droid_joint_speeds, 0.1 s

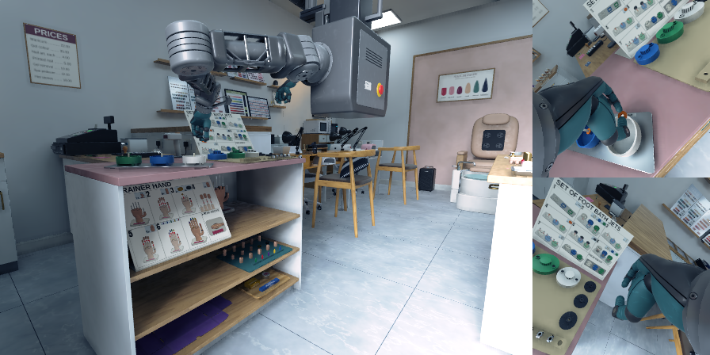R joints 97 70 -74 110 76 -82 40, 544 -332 1102, 1 0 -100, 100 -1 1, 11, tips 17 29 107, 17 65 108, 7 44 74, -10 40 66. L joints 69 79 -77 128 58 -56 41, 481 276 894, 0 1 -100, -96 27 0, 5, tips 18 -32 107, 19 -59 109, 7 -44 65, -10 -42 58. Torso joints 270. Base. Camera -438 949 916, 65 -75 -15, -76 -65 0

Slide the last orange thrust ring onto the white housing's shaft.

[0.00, 0.00, 0.00, 0.00, 0.00, 0.00, 0.01, 0.89, 0.000, 0.000, 0.000, 0.000, 0.000, 0.000, 0.000, 0.000, 0.000, 0.000, 0.000, 0.000, -0.11, 0.21, -0.03, -0.15, 0.12, 0.29, -0.29, 1.00, 0.000, 0.000, 0.000, 0.000, 0.000, 0.000, 0.000, 0.000, 0.000, 0.000, 0.000, 0.000, 0.000, 0.000, 0.000, 0.00]
